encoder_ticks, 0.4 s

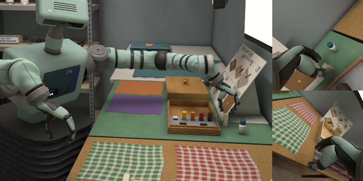R joints 37 114 -8 128 111 -60 49, 485 -300 142, 0 0 -100, 96 30 0, 44, tips 13 11 104, 20 67 105, 5 68 105. L joints 83 67 -50 78 81 -96 89, 704 374 77, 0 1 -100, -85 -52 0, 29, tips 13 -19 105, 20 -60 105, 6 -60 105. Torso joints 106. Base. Camera 1157 -868 553, -56 77 -30, 81 59 1
2470,3341,1959,3504,3307,1367,2604,44,13,11,104,20,67,105,5,68,105,2995,2811,1482,2939,2971,960,3063,29,13,-19,105,20,-60,105,6,-60,105,106,0,0,2048

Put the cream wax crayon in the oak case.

2470,3341,1959,3504,3307,1367,2604,44,13,11,104,20,67,105,5,68,105,2959,2802,1475,2942,2933,1001,3068,29,12,-18,105,20,-60,105,6,-60,105,106,0,0,2048
